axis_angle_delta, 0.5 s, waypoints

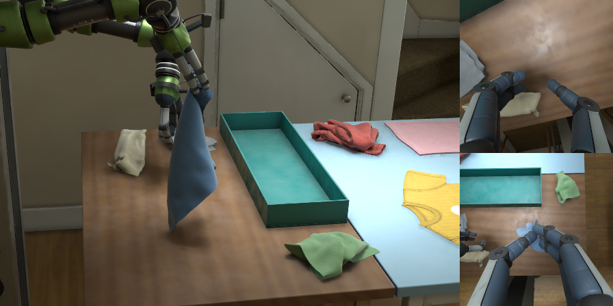R 337 -146 333, 46 1 -89, 8 -100 3, 0, tips 0 -7 146, 12 3 148, -12 3 147. L 313 108 123, 10 0 -99, -42 -91 -5, 34, tips 0 26 145, 12 -25 147, -12 -25 147. Base. Camera 127 -1543 788, 18 90 -39, 98 -18 4

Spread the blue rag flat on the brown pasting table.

right position: 0.0 0.0 0.0; thumb: 0.0 1.5 -0.8; index: 0.0 -1.3 -0.6; middle: 0.0 -1.3 -0.6
left gripper: 3.4; thumb: 0.0 0.0 0.0; index: 0.0 -0.1 0.0; middle: 0.0 -0.1 0.0
base: 0.0 0.0 0.0
